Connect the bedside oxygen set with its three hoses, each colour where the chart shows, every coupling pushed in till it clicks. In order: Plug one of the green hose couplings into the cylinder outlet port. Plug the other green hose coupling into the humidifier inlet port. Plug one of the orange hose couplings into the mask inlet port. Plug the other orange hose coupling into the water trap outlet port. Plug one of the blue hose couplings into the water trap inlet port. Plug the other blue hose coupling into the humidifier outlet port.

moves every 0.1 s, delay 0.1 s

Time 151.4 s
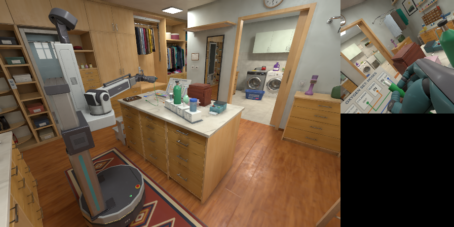C523 R459568675533529590594502465000t519538605i519559603m507533570r492528563l483531556e407562616

R520528475492509505500
R520528474491509505500
R519527473491509505500t503526476i506478482
R518526472491509506500
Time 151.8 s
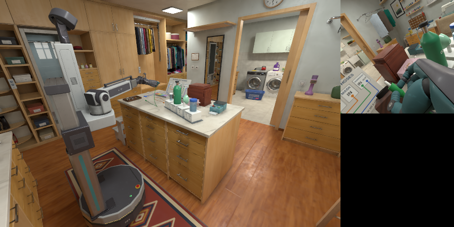C523 R468581663541542581588504453000t519538605i519559603m507533570r492528563l483531556e411566613

R518526472491509506500
R517525472491508507500
R516524471490508508500
R515524470489507509500
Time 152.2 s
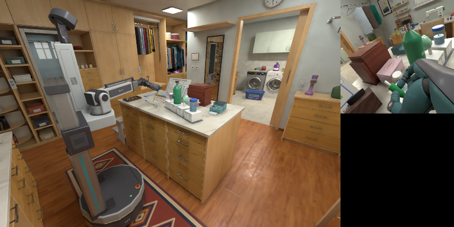C523 R474592650546556569581506442000t520538605i519559603m507533570r492528563l483531556e416569609

R514524471489506510500
R514524471489505510500
R513524471489504511500
R513524471489503512500
